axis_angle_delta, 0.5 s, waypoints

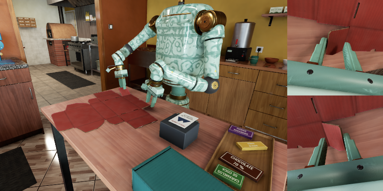R 370 -160 49, -2 27 -96, 8 -96 -27, 35. L 339 146 49, 2 -26 -96, 8 -96 27, 35. Base. Camera 788 832 414, -47 -80 -37, -86 50 2

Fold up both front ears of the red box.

right position: -2.6 0.7 0.0; rotation: 0.10 0.02 -1.00 4.6; gripper: 3.5
left position: 0.0 0.8 0.0; rotation: 0.00 0.01 -1.00 4.7; gripper: 3.5
base: 0.0 0.0 0.0
